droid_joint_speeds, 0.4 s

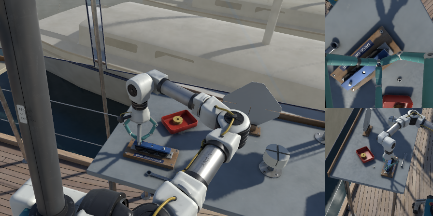R joints 105 26 -92 91 -84 91 -132, 539 -5 42, 0 0 -100, 95 30 0, 9, tips 0 -11 166, 10 5 167, -9 5 167. Torso joints 245. Camera -216 -291 855, 77 20 -61, 28 -96 4

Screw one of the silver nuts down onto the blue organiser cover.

[-0.01, 0.00, -0.01, -0.01, -0.01, -0.01, -0.01, 1.00, 0.000, 0.000, 0.000, 0.000, 0.000, 0.000, 0.000, 0.000, 0.000, 0.000]
